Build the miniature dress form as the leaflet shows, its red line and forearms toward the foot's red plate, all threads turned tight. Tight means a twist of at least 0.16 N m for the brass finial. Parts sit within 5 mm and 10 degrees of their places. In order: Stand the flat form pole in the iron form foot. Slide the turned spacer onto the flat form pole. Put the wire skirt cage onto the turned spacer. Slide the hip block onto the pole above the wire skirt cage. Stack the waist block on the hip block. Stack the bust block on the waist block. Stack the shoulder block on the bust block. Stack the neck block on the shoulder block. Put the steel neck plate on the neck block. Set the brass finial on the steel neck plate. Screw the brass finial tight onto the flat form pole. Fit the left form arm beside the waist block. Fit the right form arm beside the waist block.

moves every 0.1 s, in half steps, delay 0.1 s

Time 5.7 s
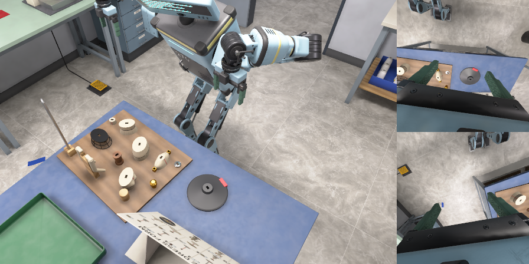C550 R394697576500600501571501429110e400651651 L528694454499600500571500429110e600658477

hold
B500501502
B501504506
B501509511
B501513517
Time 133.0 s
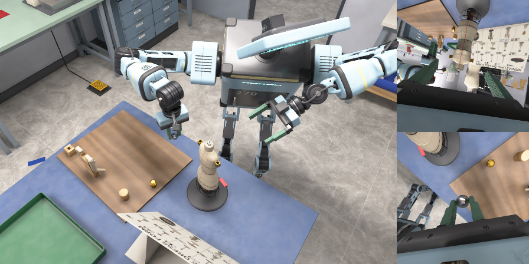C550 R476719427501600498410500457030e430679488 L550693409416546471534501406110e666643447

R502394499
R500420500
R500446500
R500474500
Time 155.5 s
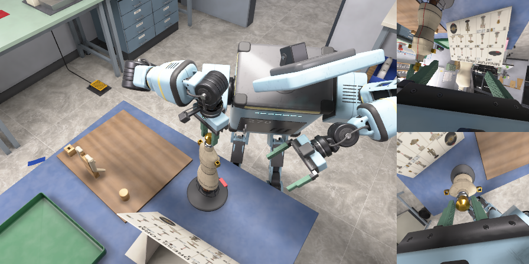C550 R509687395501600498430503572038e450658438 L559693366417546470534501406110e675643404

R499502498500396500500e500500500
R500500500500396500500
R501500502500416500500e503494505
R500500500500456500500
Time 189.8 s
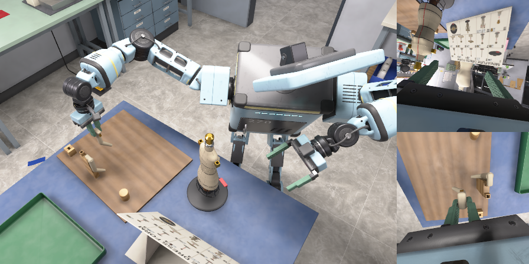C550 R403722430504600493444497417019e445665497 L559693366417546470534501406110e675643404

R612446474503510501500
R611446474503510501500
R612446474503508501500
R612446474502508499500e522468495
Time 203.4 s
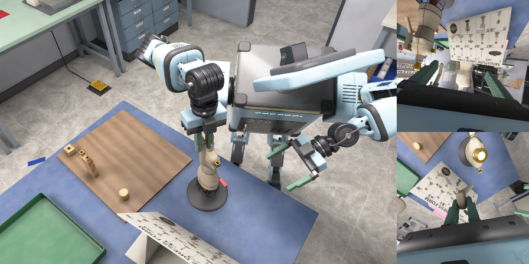C550 R505670372501599484590506542019e466638444 L559693366417546470534501406110e675643404

R562572515521480501500e507520449
R539572509513488500500e498520465
R516574505e484532472
R504574503e475538477
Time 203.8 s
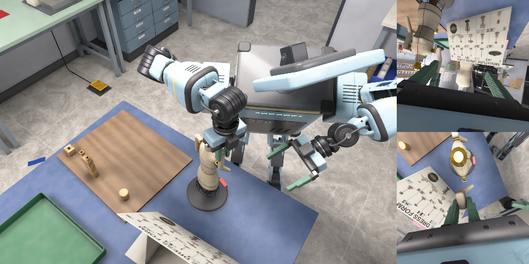C550 R518685374501600498585500553019e468642433 L559693366417546470534501406110e675643404

R498564501500500500500
R500550500
R500540500
R500530500
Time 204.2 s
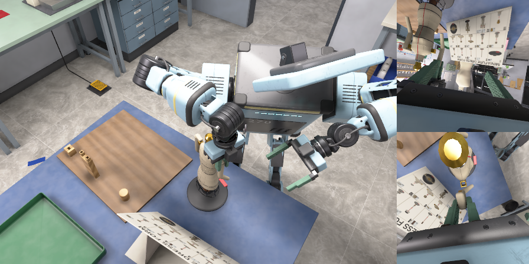C550 R518698374501600498585500553019e464648429 L559693366417546470534501406110e675643404

R498516501
hold
R500500500
hold
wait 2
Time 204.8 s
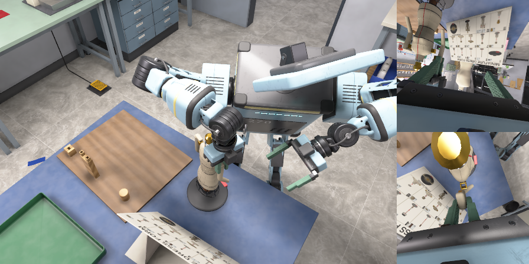C550 R518701374501600498585500553019e463649429 L559693366417546470534501406110e675643404

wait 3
R501504511500504500500
R504506521500506500500
R502504517500504500500
hold
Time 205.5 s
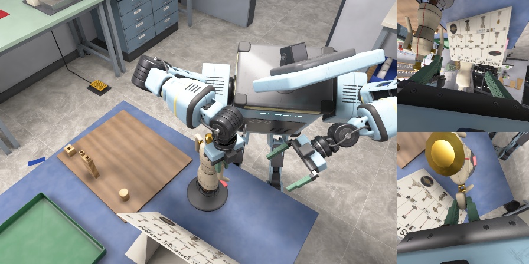C550 R518702377501600498586500551019e462649430 L559693366417546470534501406110e675643404

hold
hold
hold
hold
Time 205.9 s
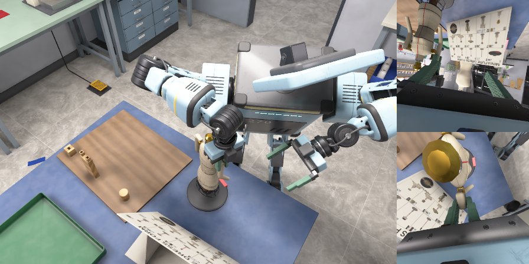C550 R518702377501600498586500551019e462648431 L559693366417546470534501406110e675643404

R500502500
R502504499
R502506499
R500506500
R500506500
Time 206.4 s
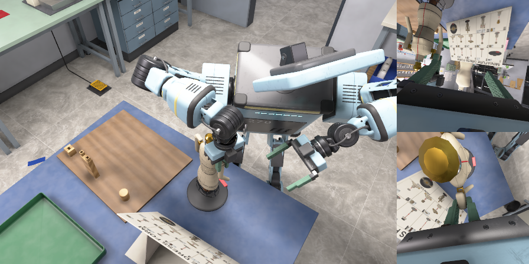C550 R518703377501600498586500551019e462649430 L559693366417546470534501406110e675643404

R500506500
R500506500
R500506500
hold
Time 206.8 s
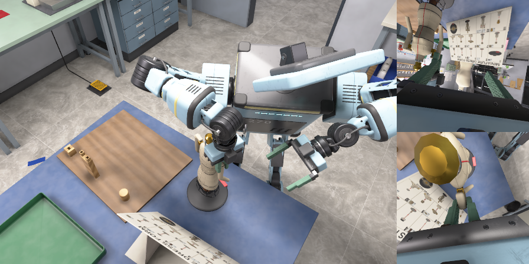C550 R518704377501600498586500551019e462649430 L559693366417546470534501406110e675643404

R500502500
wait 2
R502510504501498502500
R505518504501494502515
R504514503
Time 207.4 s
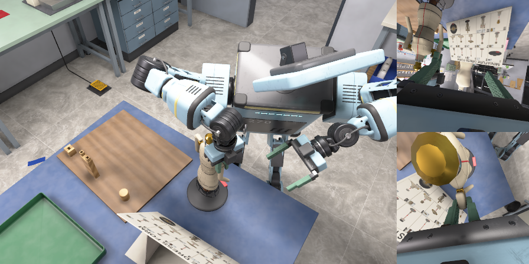C550 R519705378501600498586500551019e462649430 L559693366417546470534501406110e675643404

hold
hold
hold
hold
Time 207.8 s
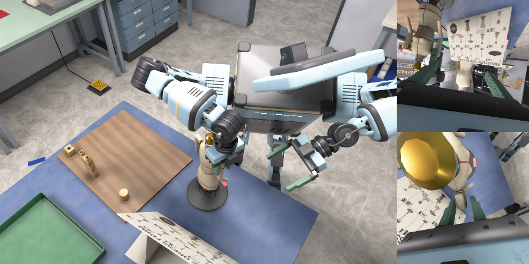C550 R519707378500600498585501553034e462650429 L559693366417546470534501406110e675643404

R500480500
R500458500
R502434499
R502420499e514482509
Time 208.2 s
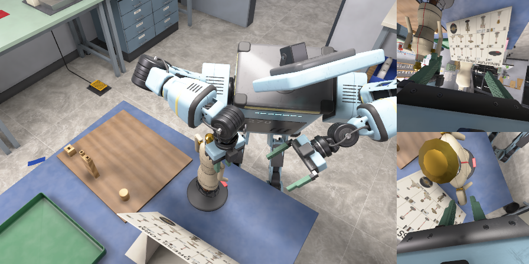C550 R519701378500600498585501553034e463648430 L559693366417546470534501406110e675643404

R503412501
R501416502500500500540
R500430500500500500540
R500450500500500500540
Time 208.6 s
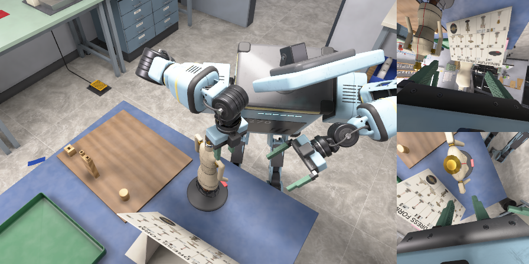C550 R519683378501600498585501553049e466643432 L559693366417546470534501406110e675642404

R500476500501500502540
R500494500501500502539
R500500500500500500500
hold
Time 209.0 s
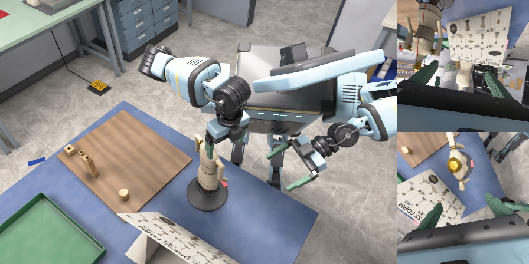C550 R519678378500600498585501553107e469641433 L559693366417546470534501406110e675642404

R500500500
hold
hold
hold
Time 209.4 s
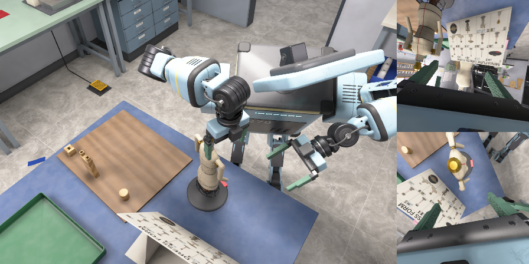C550 R519678378500600498585501553110e468641433 L559693366417546470534501406110e675642404

hold
hold
hold
hold
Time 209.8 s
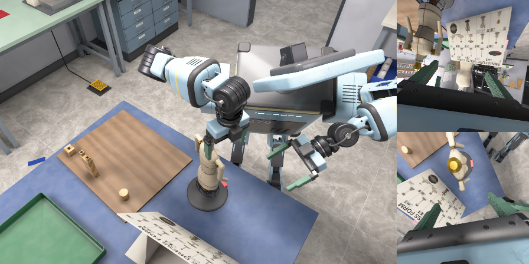C550 R519678378500600498585501553110e468641433 L559693366417546470534501406110e675642404

done
